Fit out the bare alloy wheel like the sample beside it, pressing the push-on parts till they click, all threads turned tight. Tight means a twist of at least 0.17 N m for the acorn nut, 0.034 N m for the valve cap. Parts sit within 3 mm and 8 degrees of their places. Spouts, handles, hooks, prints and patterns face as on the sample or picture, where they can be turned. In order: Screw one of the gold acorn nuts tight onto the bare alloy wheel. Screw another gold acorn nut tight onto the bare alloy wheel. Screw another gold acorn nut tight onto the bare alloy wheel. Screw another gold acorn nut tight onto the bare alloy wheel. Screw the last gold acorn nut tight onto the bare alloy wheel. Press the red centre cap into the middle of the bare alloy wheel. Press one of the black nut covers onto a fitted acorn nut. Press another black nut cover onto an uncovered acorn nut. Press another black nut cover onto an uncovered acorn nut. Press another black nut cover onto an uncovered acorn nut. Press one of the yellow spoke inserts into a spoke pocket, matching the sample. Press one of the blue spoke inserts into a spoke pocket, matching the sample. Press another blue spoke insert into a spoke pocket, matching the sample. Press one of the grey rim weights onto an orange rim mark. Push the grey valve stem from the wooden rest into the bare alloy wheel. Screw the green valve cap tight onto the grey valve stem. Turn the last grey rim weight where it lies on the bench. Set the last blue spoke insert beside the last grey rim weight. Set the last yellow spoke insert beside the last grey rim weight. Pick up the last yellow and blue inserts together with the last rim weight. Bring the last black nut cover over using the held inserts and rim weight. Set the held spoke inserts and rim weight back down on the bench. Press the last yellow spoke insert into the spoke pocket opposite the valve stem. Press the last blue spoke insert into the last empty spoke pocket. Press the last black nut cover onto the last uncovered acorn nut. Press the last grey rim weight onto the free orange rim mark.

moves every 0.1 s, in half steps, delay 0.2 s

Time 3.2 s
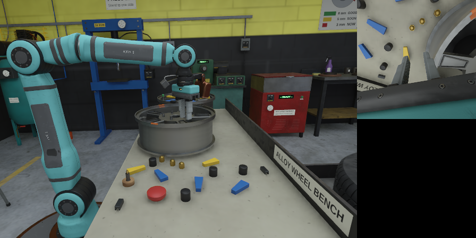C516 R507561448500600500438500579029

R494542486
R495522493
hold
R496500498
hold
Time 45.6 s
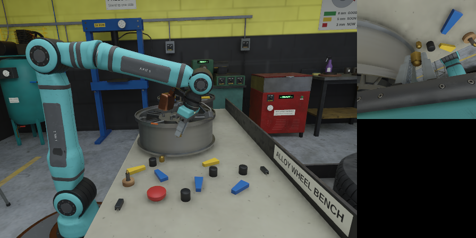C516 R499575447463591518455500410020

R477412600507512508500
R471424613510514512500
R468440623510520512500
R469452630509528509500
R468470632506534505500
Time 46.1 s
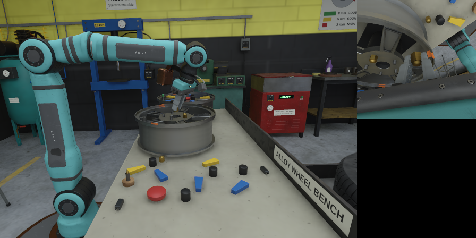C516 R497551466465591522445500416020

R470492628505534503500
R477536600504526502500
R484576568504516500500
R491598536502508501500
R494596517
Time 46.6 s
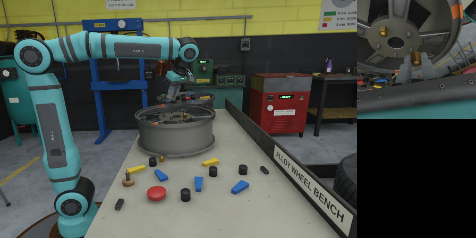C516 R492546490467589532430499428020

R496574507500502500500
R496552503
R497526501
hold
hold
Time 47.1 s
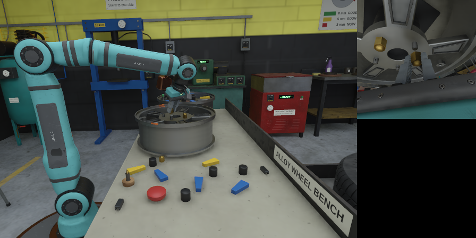C516 R490563497468588534426500432020

R496498498
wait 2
R498500499
R498502499
R498506499
R498508499
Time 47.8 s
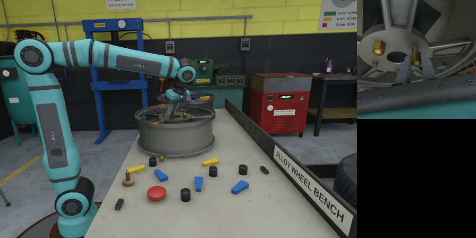C516 R490566497468588535426500432020

R498510499
R497510501
R497510501
R498512499
R498512499
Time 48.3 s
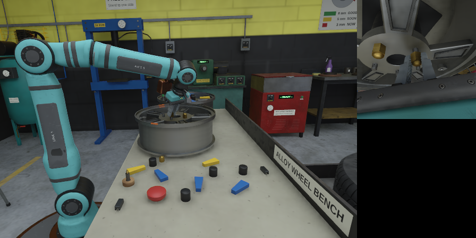C516 R490568497468588535426500432020

R498512499
R498508499
R498504499
hold
hold
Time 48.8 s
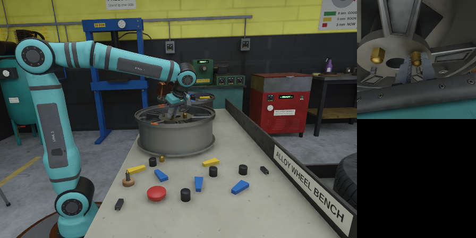C516 R490571497468588534426500432020

R498500499
R498498499501500498512
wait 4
R496498500
hold
hold
hold
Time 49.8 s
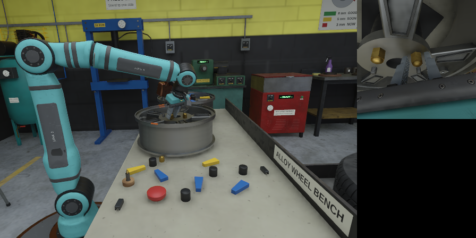C516 R490571497469588535426500432032

R496484498496492498500
R496472498492480494500
R496468496486458484500
R496476496483438476500
R494484495482422469500
R496484496482416464500
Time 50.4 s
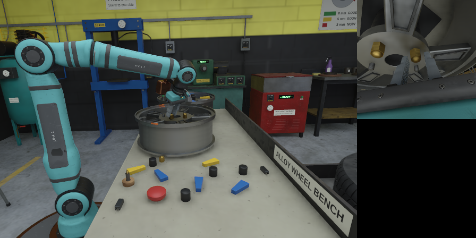C516 R490568497468591528433500426032

R498484499486414462500
R500484500490416462500
R501488503495424464500
R501488503500436469500
R499496502503452477500
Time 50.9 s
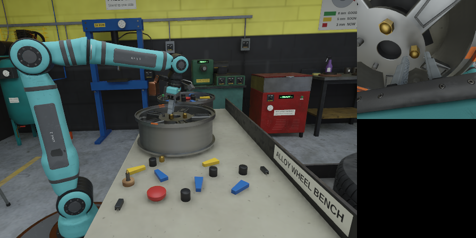C516 R490565496484599503486500401032

R499504502501468485500
R500508500
hold
R500500500501498498500
hold
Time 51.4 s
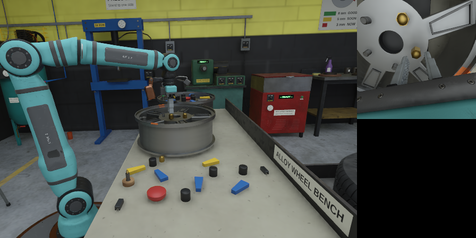C516 R490564497499600500520500402032

hold
hold
R498512499500506500500
R498524499500510500500
R496532498
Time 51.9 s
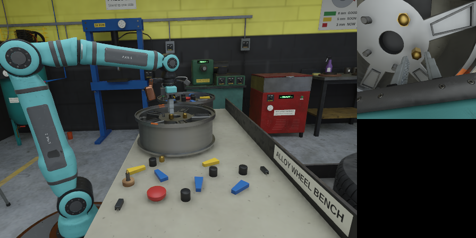C516 R490565497500600500522500402032

R498528499
R496520498
R498512499
R498506499
hold
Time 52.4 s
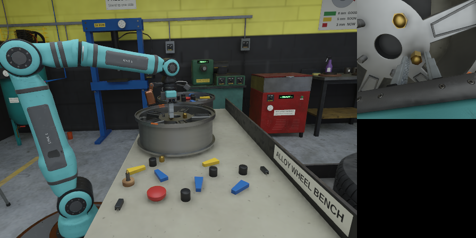C516 R490570497500600500517500402032

R498500499
R498498499500500500468
hold
R498498499
hold
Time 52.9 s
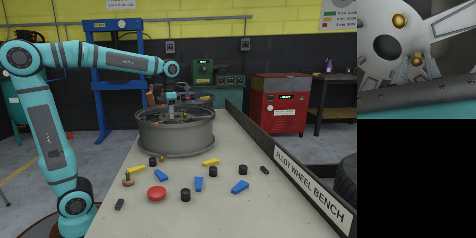C516 R490572497500600500517500402030

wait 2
R498500499500516500500
R498500499500534500500
R498500499500572500500
R498500499500602500500
R498500499500626500500
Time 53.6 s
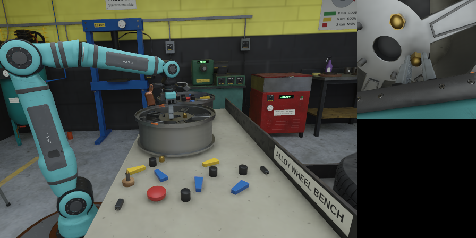C516 R490572497500600500513500401020

R496500498500634500500
R496500498500636500500
R496500498500638500500
R496500498500638500500
R496500498500638500500
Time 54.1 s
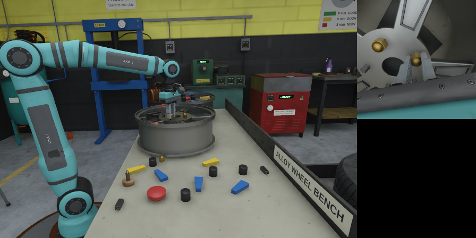C516 R490572497500600500433500426020

R496500498500636500500
R496500498500636500500
R496500498500636500500
R495500497500638500500
R495500497500638500500
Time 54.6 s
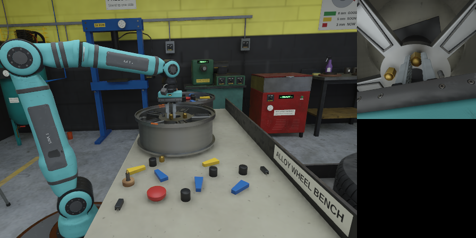C516 R490572497500600500401500515020

R495500497500638500500
R495500497500638500500
R495500497500638500500
R494500499500636500500
R494500499500636500500
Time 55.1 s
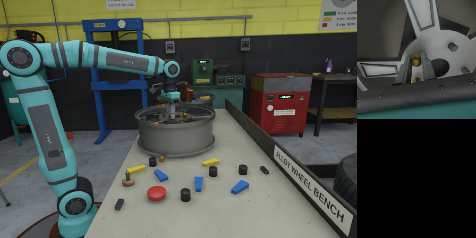C516 R491572497500600500459500591020

R494500499500636500500
R494500499500638500500
R494500499500638500500
R494500499500638500500
R496500500500636500500
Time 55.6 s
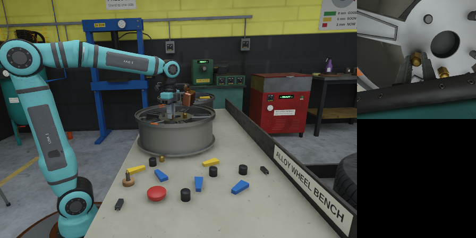C516 R491572497500600500545500590020

R496500500500636500500
R496500500500636500500
R496500500500638500500
R496500500500638500500
R496500500500632500500
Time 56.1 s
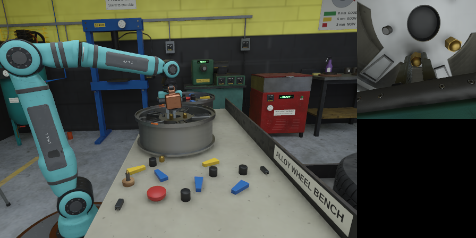C516 R490572497500600500600500502020

R496500500500604500500
R496500500500572500511
R496500500500538500500
hold
R498498499
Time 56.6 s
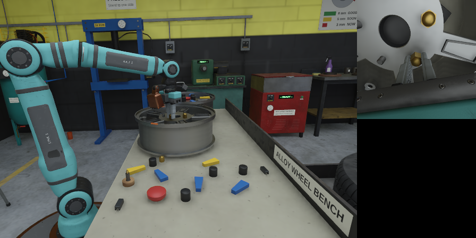C516 R490572497500600500571500429020

hold
hold
hold
R498498499500456500500
R498498499500412500500
R498498499500376500500
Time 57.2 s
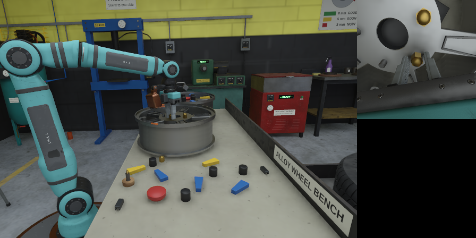C516 R490572497500600500562500422031

R498498499500366500500
R498498499500364500500
R498498499500364500500
R498498499500364500500
R498498499500364500500
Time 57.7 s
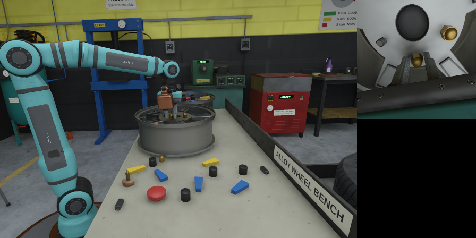C516 R490572497500600500599500488031

R498498499500364500500
R498498499500364500500
R496498498500364500500
R496496498503364499500
R496496498503366499500
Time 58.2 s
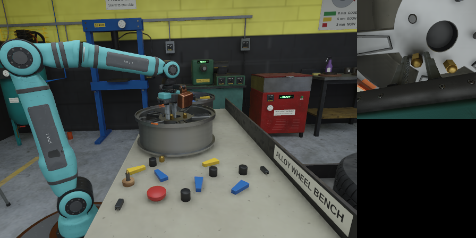C516 R490572497500600500565501576031

R498496499502366501500
R498498499500364500500
R500498500500364500500
R498498499501364498500
R498498499500364500500
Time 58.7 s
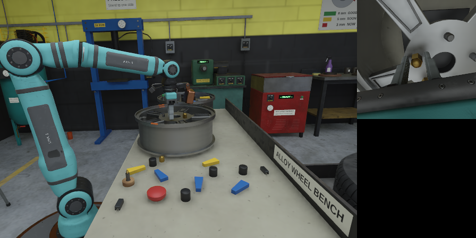C516 R490572497500600500482500598031

R498498499500364500500
R498498499500364500500
R499498497502364501500
R499498497502364501500
R499498497500364500500
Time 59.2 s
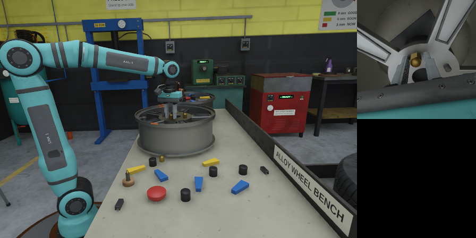C516 R490572497500600499404500529031

R498498499500366500500
R498498499500366500500
R498498499500370500500
R498498499500396500500
R498498499500430500500
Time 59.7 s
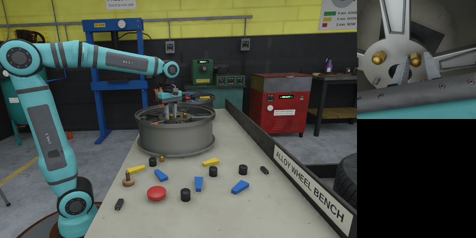C516 R490572497500600500423500437031

R498498499500464500500
hold
hold
R498498499500500500469
hold
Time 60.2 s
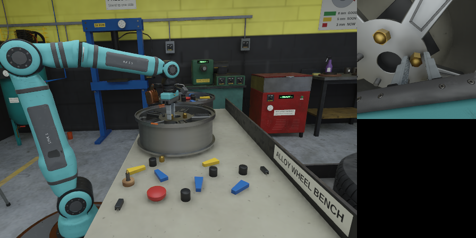C516 R490572497500600500463500407031

hold
hold
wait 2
R496498498500544500500
R496498498500588500500
R496498498500624500500
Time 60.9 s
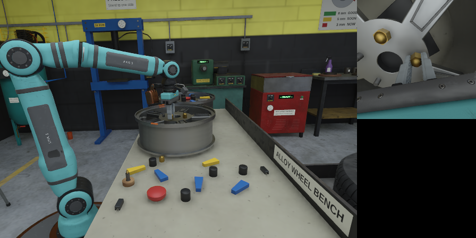C516 R490572497500600500464500407020

R496498498500634500500
R496498498500636500500
R496498498500636500500
R496498498500638500500
R496498498500638500500
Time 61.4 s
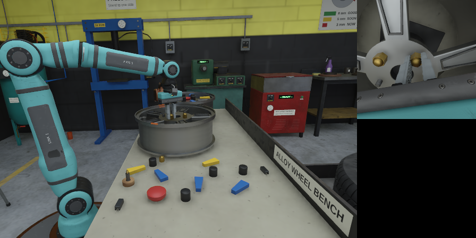C516 R490572497500600500414500450020

R496498498500638500500
R496498498500636500500
R495498497500636500500
R495498497500636500500
R495498497500638500500
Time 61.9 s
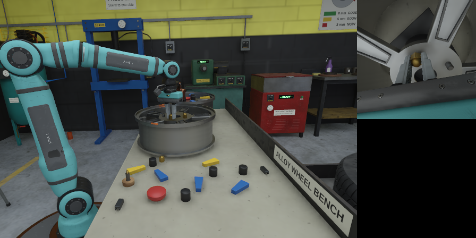C516 R490572497500600500415500553020

R495498497500638500500
R494498499500638500500
R494498499500636500500
R494498499500636500500
R494498499500636500500
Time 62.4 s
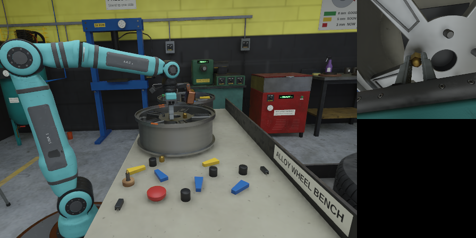C516 R491573497500600500488500599020

R494498499500638500500
R496498500500638500500
R496498500500638500500
R496498500500636500500
R496498500500636500500
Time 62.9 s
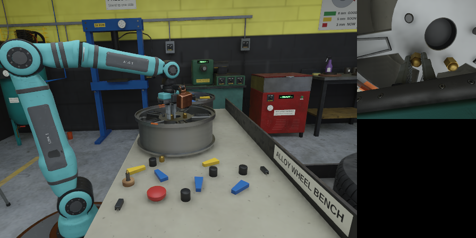C516 R490573497500600500582500557020

R496498500500636500500
R496498500500638500500
R496498500500632500500
R496498500500604500500
R496498500500572500511
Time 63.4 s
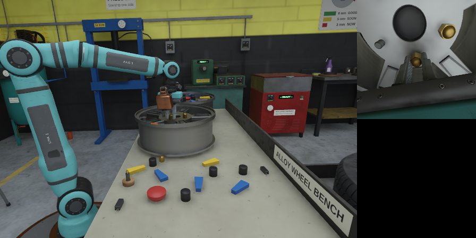C516 R490573497500600500593500463020

R496498500500538500500
hold
hold
hold
hold
